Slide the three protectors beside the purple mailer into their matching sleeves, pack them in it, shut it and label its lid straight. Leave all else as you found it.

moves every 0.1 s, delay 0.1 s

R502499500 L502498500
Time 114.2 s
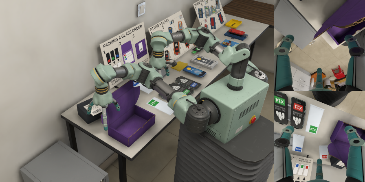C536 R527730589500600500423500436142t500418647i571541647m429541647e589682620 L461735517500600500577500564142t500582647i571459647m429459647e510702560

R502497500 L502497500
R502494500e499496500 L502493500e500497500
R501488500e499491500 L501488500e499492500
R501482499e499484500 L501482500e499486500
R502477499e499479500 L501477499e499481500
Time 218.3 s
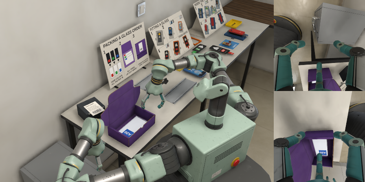C536 R517754565481598505525509404088t500448647i545526646m456526646e597699581 L451764476491598517400490501088t500552647i545474647m455474646e441719399

hold
hold
hold
R502495504 L510489517
R502489508 L519479535
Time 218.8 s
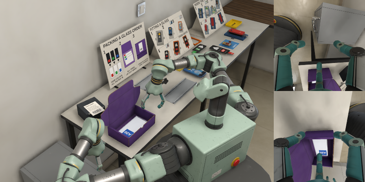C536 R517754566481598505525510404088t500448647i545526646m456526646e596699581 L451764476491598517400490501088t500552647i545474647m455474646e441719399

R502485512 L526471550
R502484514 L528469554
R503484514 L528469554e491489579
R503483513 L528468553e497479576
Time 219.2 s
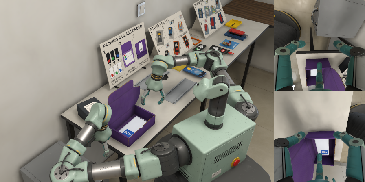C536 R517750570481598505525509404088t500448647i545526646m456526646e597696581 L459755492491598517400491501088t500552647i545474647m455474646e436723420

R503483512500501500500 L528468553e501471570
R500484512e500496499 L525470552e506471565
R487489516e486496496 L509479547
R473493518 L491488542
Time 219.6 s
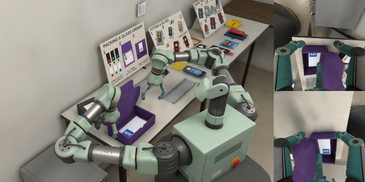C536 R518744574481598505524509403088t500448647i545526646m456526646e598693580 L467745510491598516400490501088t500552647i545474647m455474646e436714445

R465498511 L486496537
R465499499 L492499534
R471499488 L504499530
R478498483 L512499526
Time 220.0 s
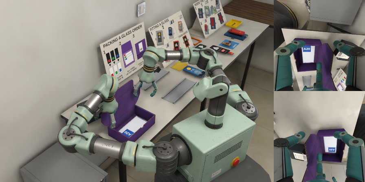C536 R506744577482598504524509403088t500448647i545526646m456526646e589692578 L464744523491598516400491501088t500552647i545474647m455474646e438711455

R487498486 L512498517
hold
R499499497 L503499502
L502499500
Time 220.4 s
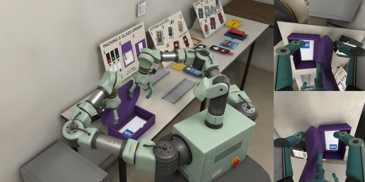C536 R501744573482598505524509403088t500448647i545526646m456526646e583692575 L467743529491598517400490501088t500552647i545474647m455474646e440710462

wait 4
L502498499
hold
hold
hold
R500499496500510500500 L504499502500490500500e503495507
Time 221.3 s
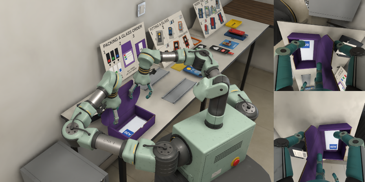C536 R501744573482598505524509403088t500448647i545526646m456526646e582692575 L467743529491598517400490501088t500552647i545474647m455474646e440710462

R498499493500519500500 L507499504500480500500e504491510
R498499491501523501500 L509499504501476501500e505487511
R501499491501521502500 L510498501502478501500e504487508
R503499491502518502500 L510499499502482502500
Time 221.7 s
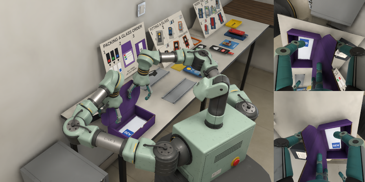C536 R500744572483598508508509401088t500448647i545526646m456526646e581692575 L468743530488598515402490484088t500552647i545474647m455474646e441707465

R503499491501517502500m499499500 L511499500502484502500
R502499491502516502500m498499500 L510500501501485502500m498501500e505492510
R501500490501515502500m496498500 L510499502501485502500
R500500489502514502500 L511499502501485502500e506489511
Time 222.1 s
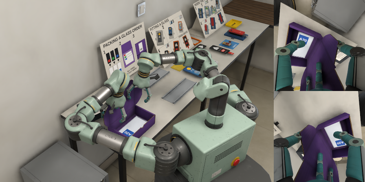C536 R501744569482598513488511401087t500447647i545526646m458527647e581692574 L471744530483597515407489465087t500553647i545474647m457473646e442705467

R500500489502514502500t500502500m494499500 L511500503502486502500m496501500e507490512
R498500489502513502500m493499500 L511500504502487503500t500498500m495501501e507492513
R498500489502512502500t500503500 L511500505502488503500m494501500
R497500489501510501500m492500500 L511499505501490502500t500497500
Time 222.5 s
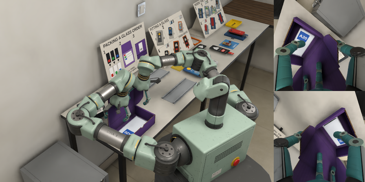C536 R501744566482597518472513405087t500447646i545526646m458525647e579691574 L474744531478597513414487450087t500553647i545474647m457474647e444700470

R498499490500507501500m493501500 L509499505m495500500e507494511
R502499491500496500500t500503500m493502499 L509499501500504500500e503493503
R506499491500484500500t500504500 L509499496500516500500t500496500m496499500
R510499492500475500500m495502499 L510499492500524500500
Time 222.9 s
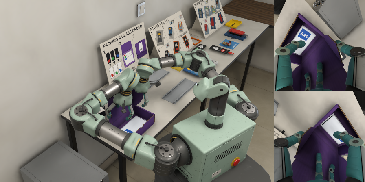C536 R500744563483596521465513407089t500447646i545526646m454524647e577691573 L477744533475596512419486444089t500553647i545474647m454475647e446698474

R511499492500472500500m502501500 L510498490500528500500t500496499m502499499
R511499494500473500500m504500500 L509499490500528499500t500496499m503499500
R511499496500474500500t500504500m505500500 L507498491500527499500t500496499
R510499497500475500500 L505499492500526500500t500496500
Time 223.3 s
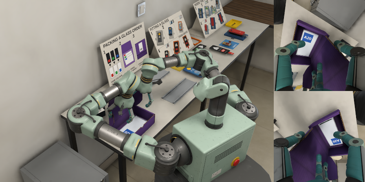C536 R503744560477596515493514401090t500447647i545526646m452526646e582692575 L480744530480596518406486469089t500553646i545474647m453474647e444698470

R509499497500476500500t500504500 L505498492500525500500t500496500
R508499498499478500500 L505499493500523500500
R507499499499480500500 L504498495500521500500
R506499499500482500500 L503499496500519500500
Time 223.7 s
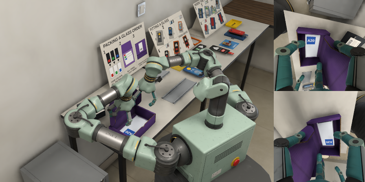C536 R506744559474596508521514403088t500448647i545526646m455526646e587693577 L481744528486596523401487497088t500552646i545474647m455474647e442699465

R505499498500483500500 L503498496500518500500
R504499499500488500500 L502499497500513500500t500497501
R502499499500495500500 L501498498500506500500
R499499499500506500500 L501498502500494500500
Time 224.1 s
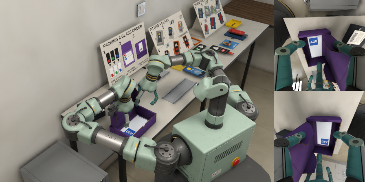C536 R507744559473596503540513409088t500449647i545526646m455526646e590694578 L482744526491596525402487517088t500551646i545474647m455474647e440700462

R496499500500516500500t500502500 L500499504500484500500
R495499500500523500500 L499499506500478500500
R494498501500526500500 L498499507500475501500t500499500
R493499503500526500500 L496499507500475501500
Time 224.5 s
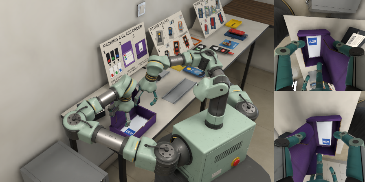C536 R506744560474596506528513405087t500450647i545526646m455526646e588693578 L482744527488596524401487503087t500550647i545474647m455474647e441700464

R493499505500525500500t500499500 L494499507500475500500
R493499507500525500500 L492499506500475500500t500500499
R493499507500524500500 L491499505500477500500
R494498511500517500500 L488498503500483500500
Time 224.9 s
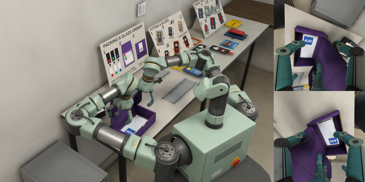C536 R504744561477596513498513401088t500449647i545526646m455526646e584692576 L479744530482596519404487474087t500551647i545474647m455474647e443699468

R497498515499508499500 L485498500499491499500
R501498516499498499500 L485498496499502499500t500501500
R504498514499491499500 L488498493499509499500
R504498509500491500500t500499500 L493498494500510500500
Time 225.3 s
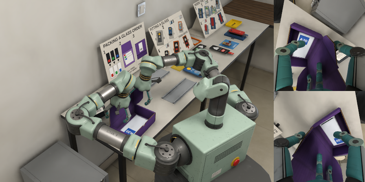C536 R502744566480597515484512402088t500449647i545526646m455526646e582692575 L474744530480597515409487461087t500551646i545474647m455474647e443699467

R503498504
hold
L501499500500500500500
hold
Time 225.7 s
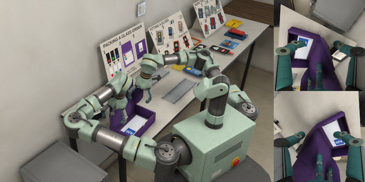C536 R503744568479597514492512401088t500448647i545526646m455526646e584692576 L472744529482597517406487469088t500552646i545474647m455474647e442699464

Rt500496500i504502500m497502500 L501496499t500504500i504498500m497498500
R502498502499500498500t500488500i511507500m489506500 L501483497t500513500i511494500m490494500
R502497505497499497500t500481500i518511500m482510500 L501467494t500518500i515491500m485491500
R502496505496499497500t500474500i522513500m478513500 L501455493
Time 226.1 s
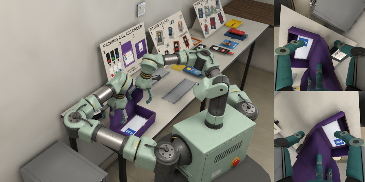C536 R503744568479597513492512401096t500444647i548528647m452528646e584692576 L472743528482597517406488469095t500556646i548472647m452472647e442698464

R501496504495499497500t500483500i517510500m483510500 L500451492500501500500
R501496502495499497500t500491500 L499452494500503499500t500502500
R501496501495499496500t500497500m496502500 L496454495500506499500
R501496500495499496500 L492459498499511498500i501500500
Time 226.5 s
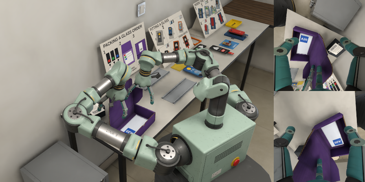C536 R503743570483598508494507400142t500420647i571541647m430541647e582691575 L472727526482597517405488470123t500570646i560465647m440465647e443688461

R501496500495499496500 L487463502499517497500
R501496500495500497500 L483472508499521496500
R501496499496500497500 L480479515500522495500
R501496498496499497500 L478487520500523495500
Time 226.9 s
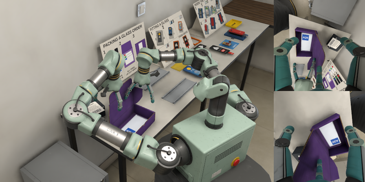C536 R503742570488599502495501400142t500418647i571541647m428542647e580690574 L468715527489598519401491486124t500570646i561465647m440465647e444681458

R501496498496499496500m501499500 L478492524500523495500
R502496497495499496500 L478497525500522496500
R502495497495499497500 L480504524500520496500
R502496497496499498500 L485516519500515498500
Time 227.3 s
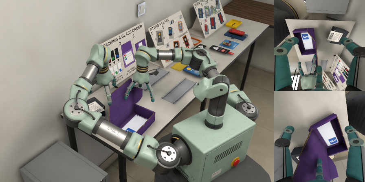C536 R503741569492600497496496400142t500418647i571541647m429541647e578689573 L460712534500598519401498513124t500570646i561465647m440465647e445681460

R502496496497500498500 L491528513500510499500
R502497495 L497535507
R502497494 L502536504
R502498494 L505536502
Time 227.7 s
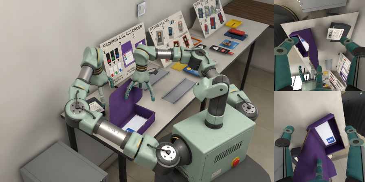C536 R503740568495600492496492400142t500418647i571541647m430541647e577689572 L456720540505598519404500527124t500570646i561465647m440465647e444685463

R502498493 L508535501500500500500
R502498491 L509535501
R501498490 L509532500
R501498492 L507522500
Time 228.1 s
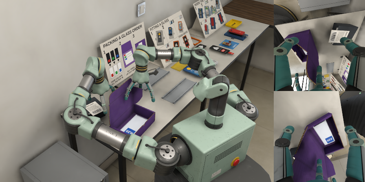C536 R503740566495600492496492400142t500418647i571541647m430541647e577689572 L457732541505598519404500528124t500570646i561465647m440465647e442693463

hold
R502499498
hold
hold
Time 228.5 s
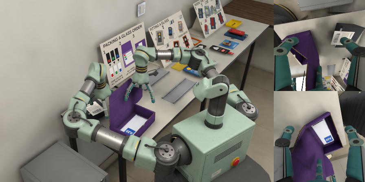C536 R503740564495600492496492400142t500418647i571541647m430541647e576689572 L459738541505598519404500528124t500570646i561465647m440465647e441697463

R501499495500499500500 L505499500500497500500
R501499490500498500500 L508499501500493500500
R501499485500497500500 L511498502500491500500
R503499484500497501500 L512498503501491500500
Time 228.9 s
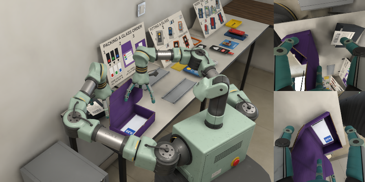C536 R503740563496600492497492400142t500418647i571541647m430541647e576689571 L459738541505598519403500525124t500570646i561465647m440465647e441697463

R506499483500495501500 L514499503501493500500
R510501483499492502500 L517501502502496500500
R516504481497487504500 L522503501504500499500i499499500
R521507482495482506500 L526505500506505499500
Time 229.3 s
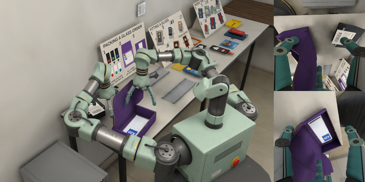C536 R505740557495600492502492400142t500418647i571541647m430541647e577689572 L463738542503598520401500516124t500570646i561466647m440465647e442698465

R522508485495480507500t500501500 L525506500506507499500i498498500
R521508490496481506500 L521507499504507499500
R519507494496482506500 L517506499503506499500i498498500
R518507495497482506500t500501500 L515506498503506498500
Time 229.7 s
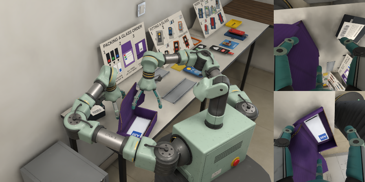C536 R511743552490599486524489404142t500418647i571541647m429541647e585693577 L471741542505596526403499523124t500570646i561465647m440465647e441701465

R519508497497482506500 L514507497504506498500i500501500
R520510499498482505500 L513508495504506499500
R521512501499482505500 L512509494503506499500
R520512502499482505500 L511509494503506499500
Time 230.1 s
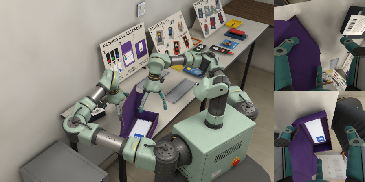C536 R517746551487597480544488411142t500418647i571541647m429541647e592698580 L476744542509595529404500529124t500570646i560465647m440465647e441705464

R518512503499482504500 L511510494503505499500
R517511503499483502500 L511511495503505499500
R516511504500483501500 L510511495503505499500
R515512504500483501500 L510512495502506499500
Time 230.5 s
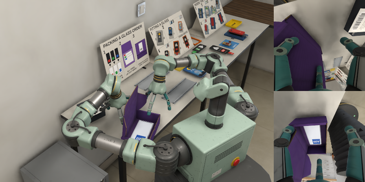C536 R523750552487596476563489423142t500418646i571541647m429541647e599701582 L479747540512594532406500535124t500570646i560465647m439465647e440709462

R516516506499481501500 L511515495502508499500
R516518507499480501500 L512518495502509499500m500500499
R512514505499484500500 L509514496502507499500
hold
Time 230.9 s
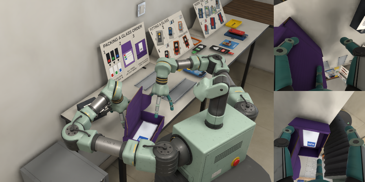C536 R528756554492596473578490438142t500418647i571541647m429541647e602703583 L483752539516593533410500543124t500570646i560465647m439465647e439713460

L502501499
hold
hold
R513498507503496500500 L481491507497499502500m500499501
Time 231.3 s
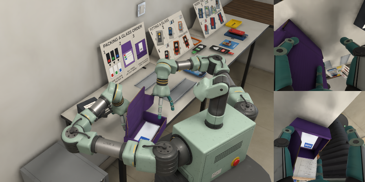C536 R530758555494596472583489445142t500418647i571541647m429541647e603704583 L484755538518593534411500546124t500570646i560465647m439466646e439715460

R526497513506491500500 L461483514494497503500
R540498509510489500500 L445472515491496505500
R544500497514490500500 L443466511490495505500
R534502477516493499500 L443462507491495505500
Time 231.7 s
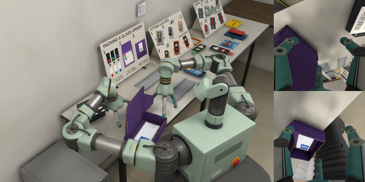C536 R536758558496597477587492451142t500418647i571541647m429541647e608702583 L474751542515595529410501544124t500570646i560465647m439464647e439710461

R516503461516496498500 L446462505492495505500
R492503452513498497500 L461473502494497503500
R474503450509499497500
R462503453
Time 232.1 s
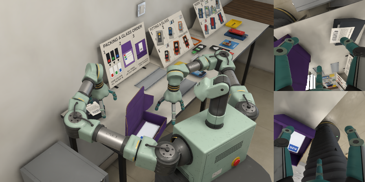C536 R544759549498600495590500456142t500418647i571541647m429541647e607698583 L455739544509598519408500539124t500570646i560465647m439465647e442698464

R458504456502500499500
R457505459
R459509463
R469517474
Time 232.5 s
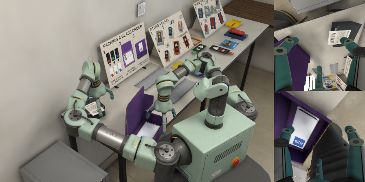C536 R530760533500600500590500456142t500418647i571541647m429541647e585697577 L453738543508598518408501539124t500570646i560465647m439465647e442697464

R481525487
R493521496
R499511500
L502498500
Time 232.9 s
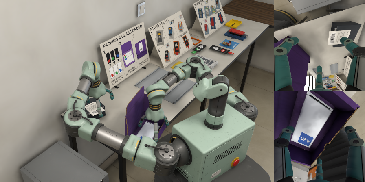C536 R522767527501600500590499456142t500418647i571541647m429541647e574702573 L453738543508598518408501539124t500570646i560465647m439465647e442697464

hold
hold
hold
hold
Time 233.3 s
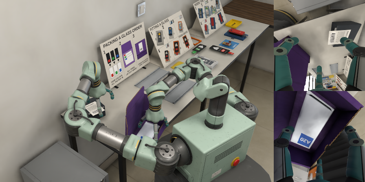C536 R522768527500600500590500456142t500418647i571541647m429541647e574703573 L453738543508598518408501539124t500570646i560465647m439465647e442697464

R499499501
R497499502
R493499504500501500500
R490499505500502500500
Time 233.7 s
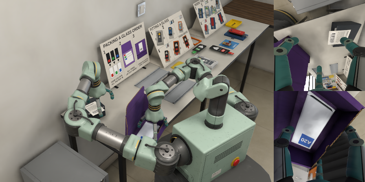C536 R521768527500600500590500456142t500418647i571541647m429541647e574703573 L453738543508598518408501539124t500570646i560465647m439465647e442697464

R486499508500504500500
R483499510500506500500
R480498512500507500500
R479498512501507501500m499500500
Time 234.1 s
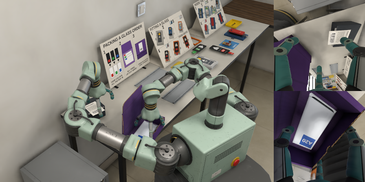C536 R515768530501600499587499451142t500418647i571541647m429541646e572703572 L453738543508598518408501539124t500570646i560465647m439465647e442697464

R478499513501507501500
R478499513501507501500
R478499513500507500500
R479499512500506500500m501499501
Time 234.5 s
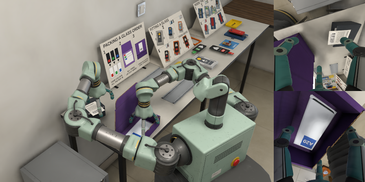C536 R508768534500600500583500444142t500418647i571542647m428542646e568703570 L453738543508598518408501539124t500570646i560465647m439465647e442697464

R482499511500505500500m501498501
R486499508500504501500
R491499505500503501500t500499500m501498501
R495498503m501499500
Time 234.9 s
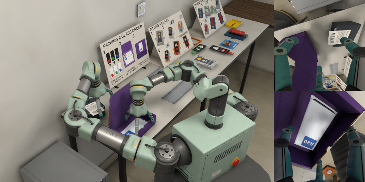C536 R501769538500600500580499440142t500419647i571542647m428541647e565703568 L453738543508598518408501539124t500570646i560465647m439465647e442697464

R500496500m501500500
R506492495
R516480486
R525470476
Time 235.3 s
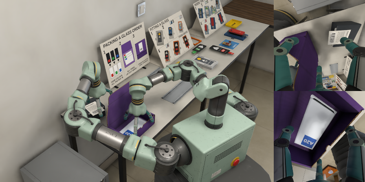C536 R501767538500600500579500439142t500417646i571541647m430541647e564703568 L453738544508598518408501539124t500570646i560465647m439465647e442697464

R536472464500499500500e509489504
R543484456
R547496450500498499500
R545505452500498499500
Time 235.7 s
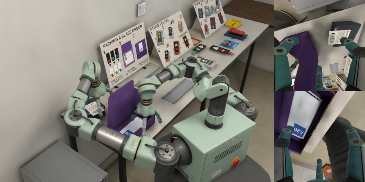C536 R513760526499600500580500439142t500417646i571541647m430541647e568699569 L453738543508598518408501539124t500570646i560465647m439465647e442696464

R532519465
R518531480
R507528493
hold
